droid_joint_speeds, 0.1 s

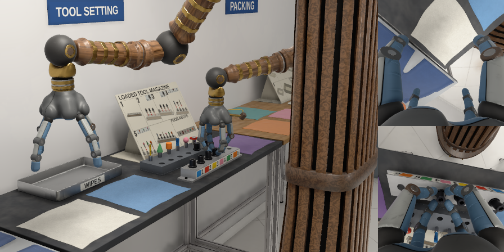R joints 80 39 -133 107 27 -80 -1, 406 -176 66, 0 0 -100, 56 83 0, 32, tips 0 -26 179, 25 0 178, 0 26 179, -26 0 179. L joints -23 43 99 108 -43 -97 5, 438 569 231, 0 0 -100, 0 -100 0, 195, tips 0 110 179, 110 0 179, 0 -110 179, -110 0 179. Torso joints 696. Base. Camera -584 1523 648, 53 -81 -24, -84 -55 0

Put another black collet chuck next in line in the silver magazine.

[0.00, 0.03, 0.01, 0.10, 0.02, -0.08, 0.03, 0.84, 0.000, 0.000, 0.000, 0.000, 0.000, 0.000, 0.000, 0.000, 0.000, 0.000, 0.000, 0.000, 0.00, 0.00, 0.00, 0.00, 0.00, 0.00, 0.00, 0.00, 0.000, 0.000, 0.000, 0.000, 0.000, 0.000, 0.000, 0.000, 0.000, 0.000, 0.000, 0.000, 0.000, 0.000, 0.000, 0.00]
